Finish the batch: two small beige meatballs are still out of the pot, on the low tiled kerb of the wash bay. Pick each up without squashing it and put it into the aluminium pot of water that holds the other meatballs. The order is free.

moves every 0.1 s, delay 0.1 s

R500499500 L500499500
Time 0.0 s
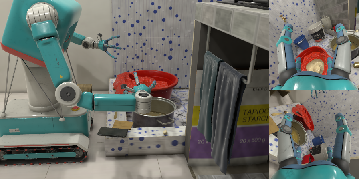C522 R507612537497507600594467505126t500427623i572500623m500572623r428500623e438597480 L470594681596506472475470408126t500573623i573500623m500427623r427500623e353562707

R499501500e499504504 L499501500e503498504
R499505500e499510509 L499505500e507495510
R500506500e499513510 L500506500e509494512
Re500510508 Le509493511
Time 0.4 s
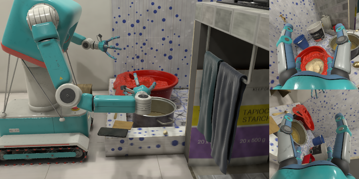C522 R507614537497507600594467505126t500427623i572500623m500572623r428500623e438599482 L470596681596507472475470408126t500573623i573500623m500427623r427500623e355561709

hold
hold
hold
hold
L498504502499498502500t500493500i493500500m500507500r507500500
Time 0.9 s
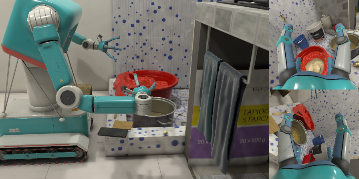C522 R507614537497507600594467505126t500427623i572500623m500572623r428500623e438601484 L470596681596507472475470408126t500573623i573500623m500427623r427500623e357559712

L496510506498496505500t500488500i488500500m500512500r512500500
L493518510496493509500t500489500i488500500m500512500r512500500
L491524513495490512500t500491500i489500500m500511500r511500500
L490527514494489514500t500494500i489500500m500511500r511500500
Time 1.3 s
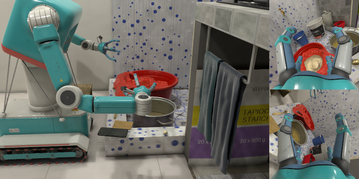C522 R507614537497507600594467505126t500427623i572500623m500572623r428500623e438601484 L469601684596513477483465408111t500562623i562500624m500438624r438500624e354561709

L490528514494488514500t500495500i489500500m500511500r511500500
L490528515494488514500t500495500i489500500m500511500r511500500
L490528515494489514500t500494500i489500500m500511500r511500500
L490528514494489514500t500492500i489500500m500511500r511500500
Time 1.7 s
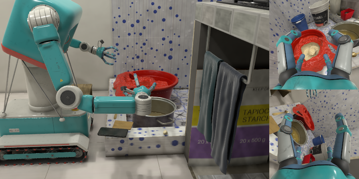C522 R507614537497507600594467505126t500427623i572500623m500572623r428500623e438601484 L465614690594532492507455411091t500555624i550500623m500450623r450500623e346571695

L490527514494488514500t500492500i488500500m500512500r512500500
L491527514494488514500t500491500i488500500m500512500r512500500
L491528515494489514500t500492500i488500500m500512500r512500500
L491528515494489514500t500489500i494500500m500506500r506500500
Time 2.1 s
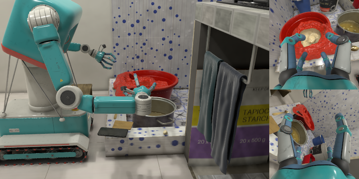C522 R507614537497507600594467505126t500427623i572500623m500572623r428500623e438601484 L460627697586550503532451419069t500546624i537500624m500463624r463500624e346583679

L491527514495489514500t500488500i494500500m500506500r506500500
L491527514495489514500t500487500i496500500m500504500r504500500
L491527515494488514500t500497499i494500499m500506499r506500499
L491528515494488514500t500498499i493500498m500507498r507500498e517513497
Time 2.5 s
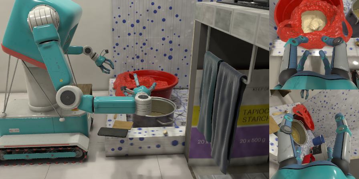C522 R507614537497507600594467505126t500427623i572500623m500572623r428500623e438601484 L456640703572568511554454430047t500532624i529500624m500471624r471500624e351591671

L491528514494489514500t500497499i497500499m500503499r503500499
L491527515494489514500t500494499i497500499m500503499r503500499
L492526514495489513500
L494520511496492510500t500499501i503500501m500497501r497500501
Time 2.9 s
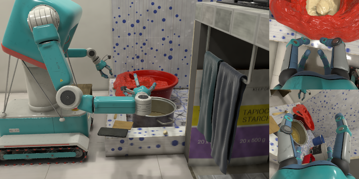C522 R507614537497507600594467505126t500427623i572500623m500572623r428500623e438601484 L452654710554583515574461446038t500528623i524500622m500476622r476500622e359596671

L496512507497494507500
L498505504t500501501
hold
hold
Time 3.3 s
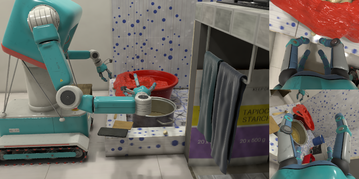C522 R507614537497507600594467505126t500427623i572500623m500572623r428500623e438601484 L450660714543589515583468455039t500527623i526500623m500474623r474500623e364599672

hold
hold
hold
L500498499
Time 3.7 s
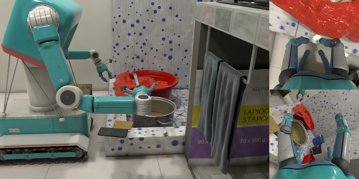C522 R507614537497507600594467505126t500427623i572500623m500572623r428500623e438601484 L450660714543589515583468455040t500527623i526500623m500474623r474500623e364599672

hold
L500498500
hold
hold
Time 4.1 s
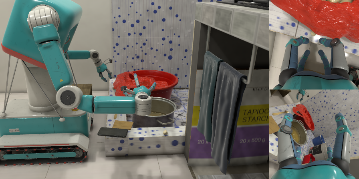C522 R507614537497507600594467505126t500427623i572500623m500572623r428500623e438601484 L450660714543589515583468454040t500527623i526500623m500474623r474500623e364599672

L501504502500504500500
L502510505500509499500
L503516507500514498500
L504519508500517498500
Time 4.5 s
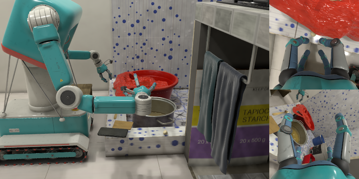C522 R507614537497507600594467505126t500427623i572500623m500572623r428500623e438601484 L450663715544589513580467449040t500527623i526500623m500474623r474500623e364598675

L505521508500518497500
L507520508500516497500
L510520506500510499500
L513518503500505499500
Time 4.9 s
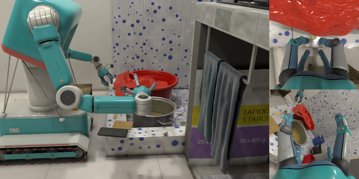C522 R507614537497507600594467505126t500427623i572500623m500572623r428500623e438601484 L453672718549587501563465431040t500527623i526500623m500474623r474500623e369595685

L513515501
L511511499
L508508499
L506506499
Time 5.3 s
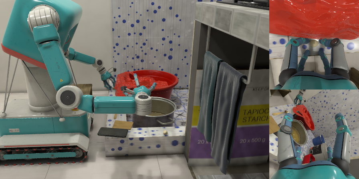C522 R507614537497507600594467505126t500427623i572500623m500572623r428500623e438601484 L458679719550586499560464428040t500527623i526500623m500474623r474500623e377598687

L503504499
Lm500497501
R500498501 Lr496500502
Lm500496502
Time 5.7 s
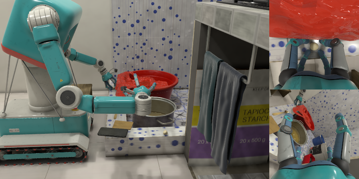C522 R507614537497507600594467505126t500427623i572500623m500572623r428500623e438601484 L460680719550587499560464428037t500527623i526500623m500476622r476500622e379598687

Lt500495500i496500500m500500502r501500502
Lt500494500i495500500m500502502r502500502
L500503499500500500500i495500500m500502501r503500501
Lt500494500i495500500m500503501r503500501
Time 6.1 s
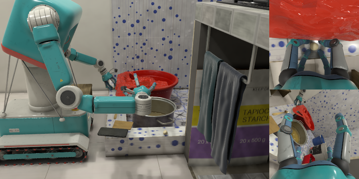C522 R507614537497507600594467505126t500427623i572500623m500572623r428500623e438601484 L460680719550587499560465428032t500523623i524500623m500478622r478500622e379598687

Lt500494500i495500500m500503501r503500501
Lt500494500i495500500m500503501r503500501
Lt500494500i495500500m500503501r503500501
Lt500498499i498500499m500499500r499500500
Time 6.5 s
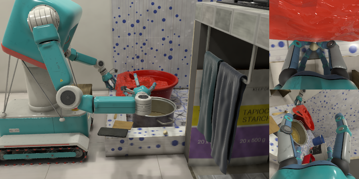C522 R507614537497507600594467505126t500427623i572500623m500572623r428500623e438601484 L460681719550587499560465428021t500517624i519500624m500483622r483500622e379599687

Lt500495498i494500498m500504499r504500499
Lt500494497i493500497r505500498
hold
Lt500495498m500504499
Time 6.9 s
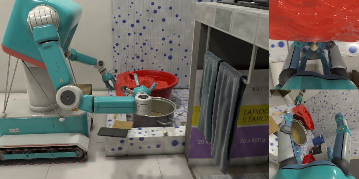C522 R507614537497507600594467505126t500427623i572500623m500572623r428500623e438601484 L460681719550587499560465428019t500516624i518500623m500484622r484500623e379599687

hold
hold
L499500499
L498497499
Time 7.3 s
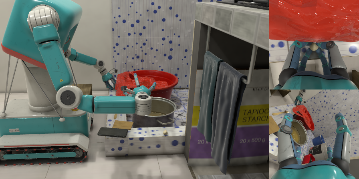C522 R507614537497507600594467505126t500427623i572500623m500572623r428500623e438601484 L460681719550587499560465428018t500516624i518500623m500484622r484500623e379599687

L496493499
L495489500
L493486500e488493504
L489480500
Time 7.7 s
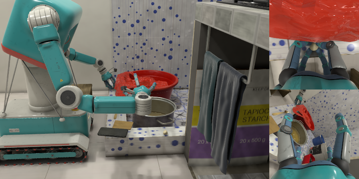C522 R507614537497507600594467505126t500427623i572500623m500572623r428500623e438601484 L459678719550587499560465428019t500515624i518500623m500483623r484500623e377598687

L486474497
L489471488
L496470477500502500500
L502470467500503501500
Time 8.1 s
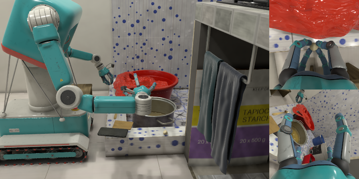C522 R507614537497507600594467505126t500427623i572500623m500572623r428500623e438601484 L454668716550587499560465428019t500515624i518500623m500483623r484500623e367594687

L506470460500503501500
L512475456500503501500
L517481455500503501500
L522487454500503501500
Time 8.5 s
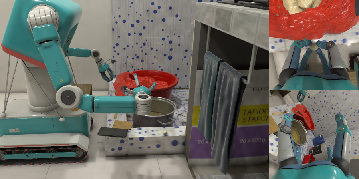C522 R507614537497507600594467505126t500427623i572500623m500572623r428500623e438601484 L457656699548587497557466425019t500515624i518500623m500483623r484500623e363594681

L526493455500503500500
L528498456500503500500e524517484
L529501457500503501500e528516484
L531502457500503501500e531516482
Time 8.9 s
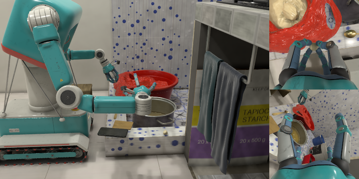C522 R507614537497507600594467505126t500427623i572500623m500572623r428500623e438601484 L468653680547588495554466423019t500515624i518500623m500483623r484500623e370601673

L531503457500503501500e532514480
L530503458500503501500e532512479
L531503458500503500500e533510479
L531503457500503500500e534508479
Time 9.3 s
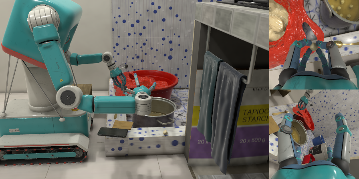C522 R507614537497507600594467505126t500427623i572500623m500572623r428500623e438601484 L481655661546589493551468420019t500515624i518500623m500483623r484500623e385608665

L530503458500503501500
L530503458500503501500
L530503458500503501500
L531502458500503501500
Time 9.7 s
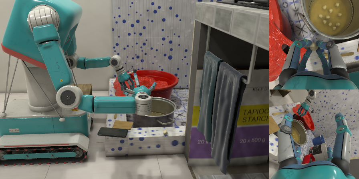C522 R507614537497507600594467505126t500427623i572500623m500572623r428500623e438601484 L495657643544589491548468418019t500515624i518500623m500483623r484500623e400610655

L530502458500503500500e536496480
L527502462500503500500e532495483
L523502468500502500500e528494484
L516501477500502500500
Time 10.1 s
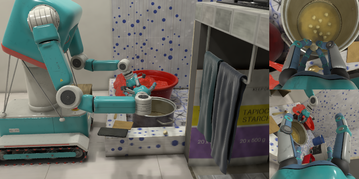C522 R507614537497507600594467505126t500427623i572500623m500572623r428500623e438601484 L509659625543590490545469416019t500515624i518500623m500483623r484500623e415609646

L509499486
L504499494
hold
hold
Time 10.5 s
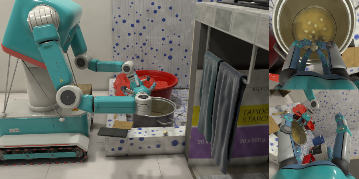C522 R507614537497507600594467505126t500427623i572500623m500572623r428500623e438601484 L514660618542590489543469415019t500515624i518500623m500483623r484500623e421607642

hold
hold
L503503499
L507510498
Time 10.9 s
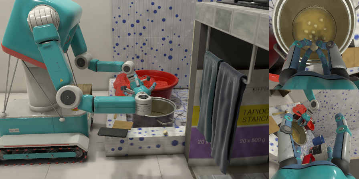C522 R507614537497507600594467505126t500427623i572500623m500572623r428500623e438601484 L514660618542590489543469415019t500515624i518500623m500483623r484500623e421607642

L512520497
L515529496
L515537495
L513541496
